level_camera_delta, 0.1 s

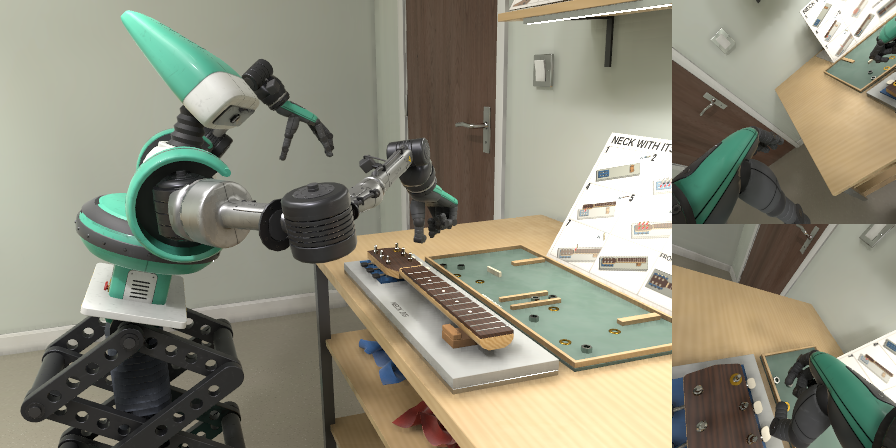R 171 355 1219, 0 100 -1, 57 0 82, 14, tips 17 27 106, 17 68 107, 6 43 74, -10 40 66, -21 39 60. L -83 209 1537, 0 100 0, -97 0 -26, 96, tips 15 12 123, 21 -106 124, 4 -106 125, -13 -107 122, -28 -104 102. Base. Camera 432, -1 25 97, 100 5 0

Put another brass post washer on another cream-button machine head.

R554516469501489500501t500500500i500500500m500500500r500500499l500500500 L500500500 B500500500
